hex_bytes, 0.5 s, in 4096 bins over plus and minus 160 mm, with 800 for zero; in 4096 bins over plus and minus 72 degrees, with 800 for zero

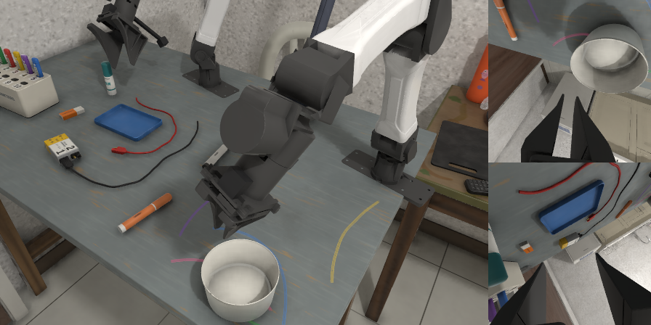R -310 452 964, -20 58 -79, 81 -36 -47, 75. L -23 437 385, -57 79 -21, 66 29 -70, 18. Camera 576, 1 63 77, 100 -1 0

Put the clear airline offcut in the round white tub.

done
